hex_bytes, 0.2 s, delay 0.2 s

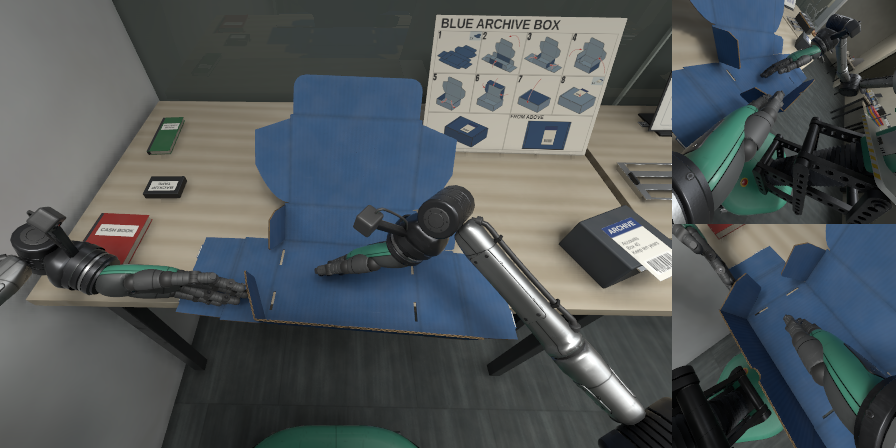R 27 478 201, -22 76 -62, -50 46 73, 29, tips 55 104 74, 27 143 97, 5 153 102, -18 145 97, -40 123 85. L -210 428 147, 55 27 -79, -73 -31 -61, 29, tips 55 -104 74, 27 -143 98, 3 -153 103, -17 -142 101, -40 -123 85. Base. Head 0 45. Camera 1291, 0 79 62, 100 0 0

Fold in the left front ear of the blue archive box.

800800800800800800B1580080080080080080080080080080080080080080080083877795D7C57F4805B1280080080080080080080F7FF7FD800800800800800800800800800800800
